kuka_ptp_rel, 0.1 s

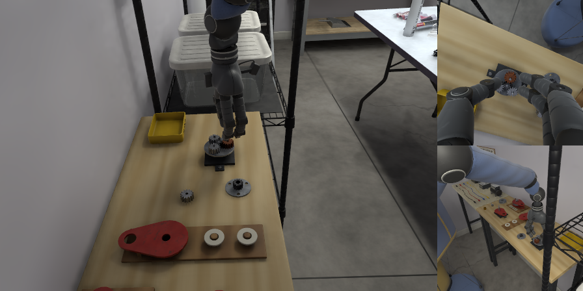R joints 127 9 -126 99 -56 31 27, 756 49 92, 0 0 -100, -87 49 0, 34, tips 0 -29 177, 15 28 178, -15 28 178. Torso joints 543. Base. Camera 285 556 543, 57 -57 -59, -73 -68 -5

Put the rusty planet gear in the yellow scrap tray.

PTP_REL {A1 -0.55, A2 -0.05, A3 -0.10, A4 -0.05, A5 0.13, A6 -0.53, A7 0.02}
GRIP(34.2)
